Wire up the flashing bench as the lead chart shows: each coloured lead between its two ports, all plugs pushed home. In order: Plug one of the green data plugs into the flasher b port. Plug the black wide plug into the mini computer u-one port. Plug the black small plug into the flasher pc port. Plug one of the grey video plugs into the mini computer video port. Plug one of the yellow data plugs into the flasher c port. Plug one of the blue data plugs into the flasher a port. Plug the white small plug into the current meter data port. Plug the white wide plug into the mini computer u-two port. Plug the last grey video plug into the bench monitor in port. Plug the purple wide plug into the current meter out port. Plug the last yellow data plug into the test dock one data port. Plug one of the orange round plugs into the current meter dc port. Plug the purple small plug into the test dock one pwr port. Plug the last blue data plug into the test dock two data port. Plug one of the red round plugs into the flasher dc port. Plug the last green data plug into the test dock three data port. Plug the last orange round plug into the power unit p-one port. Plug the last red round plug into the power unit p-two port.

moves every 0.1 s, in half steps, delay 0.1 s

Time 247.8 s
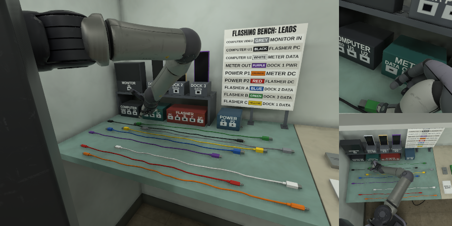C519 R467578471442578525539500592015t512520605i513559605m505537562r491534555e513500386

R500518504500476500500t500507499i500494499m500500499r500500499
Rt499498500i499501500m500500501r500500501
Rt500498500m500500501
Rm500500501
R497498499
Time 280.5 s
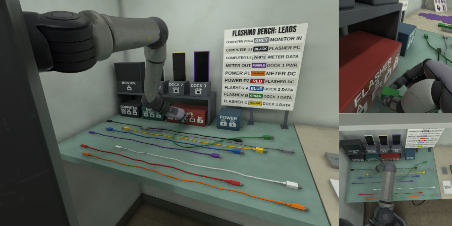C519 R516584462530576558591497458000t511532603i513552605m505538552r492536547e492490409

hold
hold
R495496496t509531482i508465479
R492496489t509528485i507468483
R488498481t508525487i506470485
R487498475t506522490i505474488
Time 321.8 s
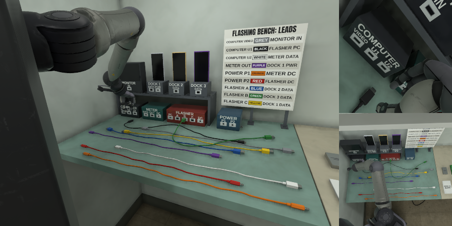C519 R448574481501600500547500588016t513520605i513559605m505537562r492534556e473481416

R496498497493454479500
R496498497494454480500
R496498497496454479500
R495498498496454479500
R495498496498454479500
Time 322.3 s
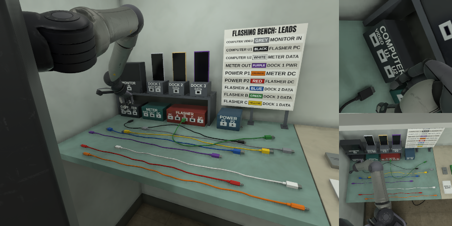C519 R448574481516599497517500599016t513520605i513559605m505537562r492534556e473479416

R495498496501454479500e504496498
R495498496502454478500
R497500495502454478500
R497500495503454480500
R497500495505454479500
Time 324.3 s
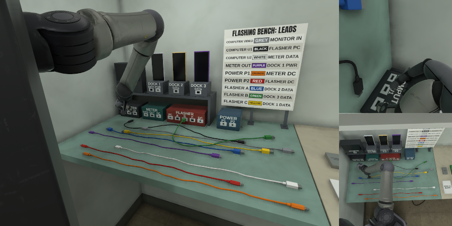C519 R447575480532574560411500547016t513520605i513559605m505537562r492534556e489485410

hold
R499500498
hold
hold
R496508502500510500500t500502500
R494520505500518500500t500501500i500501500
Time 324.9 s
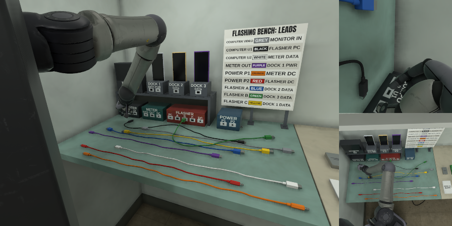C519 R448578480529573562410500543016t513520605i513559605m505537562r492534556e490488409

R492536511500528500500t500505499i500496500m500500499r500500499
R492550511500530500500t499500500i500499500m499500500r499500500
R494554510502524499500t500499500m500499500r499500500
R496550505502516499500m500500501r500500501e467542519
R497534499e484528508
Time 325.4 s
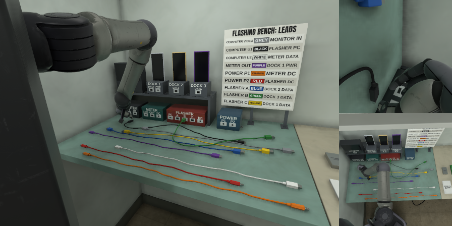C519 R447585482539573557417500556013t513522604i513558605m505536562r491534555e482491414

Rr501500500
R499506498500500500500
R499500498
hold
R499500498
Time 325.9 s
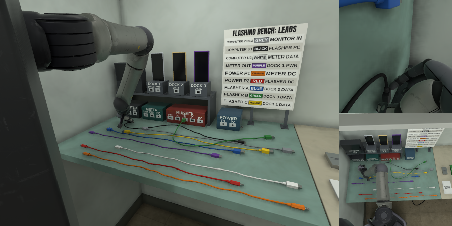C519 R447589482541572556419500559015t512520605i513558605m505537563r492534556e480495416

Rt500506500i500496500
hold
hold
Rt500505500i500495500
Rt500505500i500495500
Ri500495500
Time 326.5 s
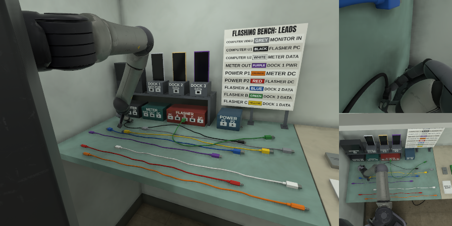C519 R447589482541572556419500559008t512526605i513556605m505537563r492534556e480495416

Ri501494500
Rt501506498i501492498m500500499
Rt502513495i503486495m500500497r500500498
Rt503519492i504481492
R501498497t502518493m500500497r500500497
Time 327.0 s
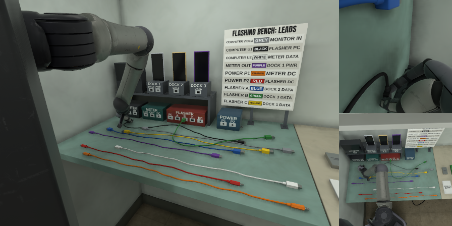C519 R447589482541572556419500559004t512529605i513553606m505537562r492534555e480495416

R501494497t502518493i503481492m500500497
R498488496r500500498
R499480498m500500497r500500498
R497472499t503515495i500484494r500500498
R499470498t503509497i499489497m500500497r500500498
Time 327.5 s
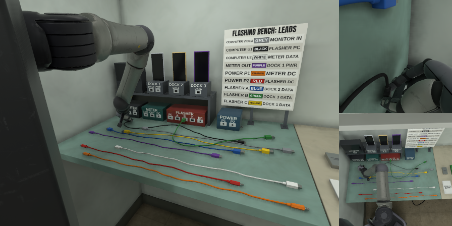C519 R447588482541572556419500559002t512530604i516552605m505537558r492534552e480494415

R499472498t503508498i499491498r500500498
R499476498m500500498r500500498
R500482500i501491497m500501498
Rr500501498
R499494498
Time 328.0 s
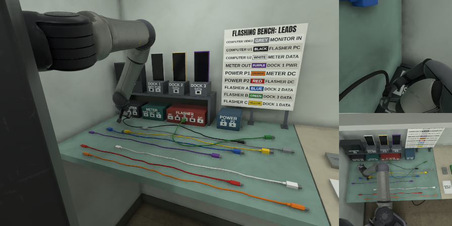C519 R447583482541572556419500559004t514529605i513553606m505537554r492534549e481490414

hold
hold
Rt500509497r499501500
R497494499
R484476499500494500500
R469458501500486500500
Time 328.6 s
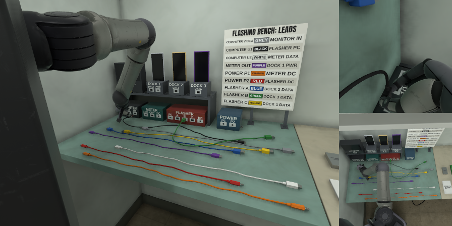C519 R447582482541572556419500559004t514528605i513552605m505538553r491535547e482489414

R446450505500476500500
R434460512500468500500
R449484527500472500500
R476506540
R495514534500492500500
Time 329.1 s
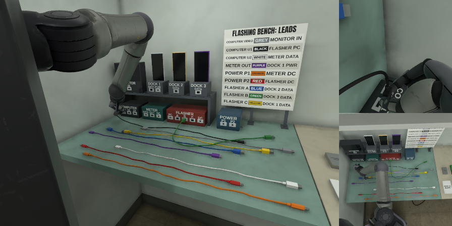C519 R437575484532572561411500546004t513528605i513552605m505538553r491536547e480485415

hold
hold
hold
hold
Rt499509497
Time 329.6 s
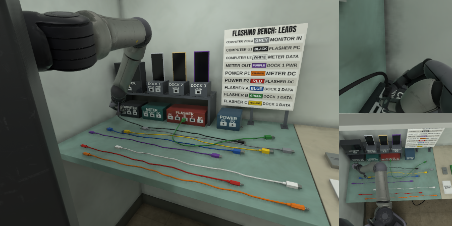C519 R437577489530572562410500543004t513528605i513552605m505538553r491536547e478488416

hold
R500502500
R504520507502496499500
R508538516
R517538527502496499500
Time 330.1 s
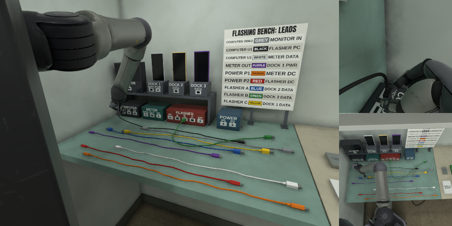C519 R437578489529572562410500543004t512528604i513552605m505538553r491536547e478489416

R518526531
R515510524
hold
hold
R500498500
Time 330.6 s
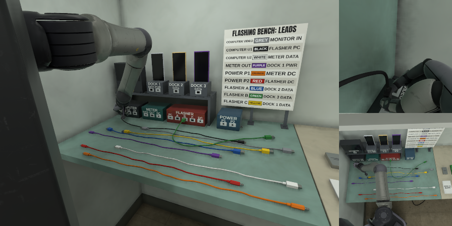C519 R440584494529572563409500541004t512528604i513552605m505538553r491536547e478496416

hold
hold
R498498501502502499500
R499500503502508499500e493504504
R500500504502510499500
R501500506
